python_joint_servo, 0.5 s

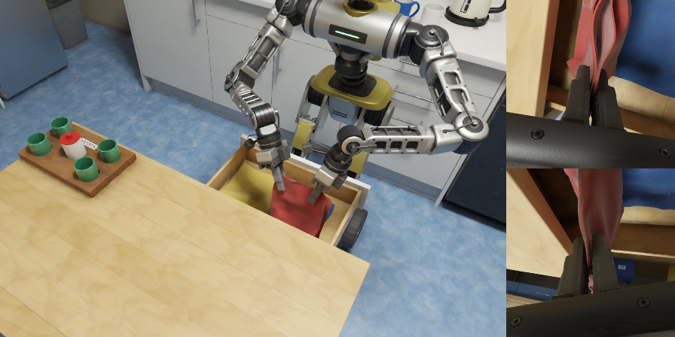R joints 45 16 -48 90 -130 75 134, 511 20 846, 28 50 -82, -94 -1 -33, 6. L joints 69 40 -80 100 64 -68 -31, 508 116 847, 32 -22 -92, -94 -1 -33, 4. Torso joints 379. Base. Camera 1186 333 1691, -59 -36 -72, -53 85 1
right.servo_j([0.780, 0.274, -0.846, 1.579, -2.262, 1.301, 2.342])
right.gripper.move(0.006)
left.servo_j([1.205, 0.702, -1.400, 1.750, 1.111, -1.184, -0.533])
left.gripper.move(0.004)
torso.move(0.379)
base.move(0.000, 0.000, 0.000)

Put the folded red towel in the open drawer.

right.servo_j([0.636, 0.317, -0.889, 1.662, -2.327, 1.239, 2.379])
right.gripper.move(0.007)
left.servo_j([1.089, 0.737, -1.449, 1.837, 0.999, -1.131, -0.444])
left.gripper.move(0.000)
